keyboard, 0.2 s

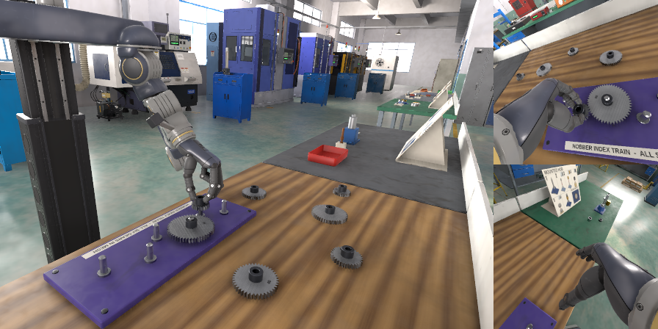R -350 78 293, 34 94 -3, -38 10 -92, 96, tips 15 -12 123, 21 106 124, 4 106 125, -13 107 122, -28 104 102. L -95 311 645, -3 97 -25, -98 2 19, 17, tips 15 -29 124, 23 -62 125, 6 -61 125, -10 -43 56, -22 -42 51. Base. Camera 379, 2 33 94, 100 -5 0

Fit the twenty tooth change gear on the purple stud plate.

L> f8 x14
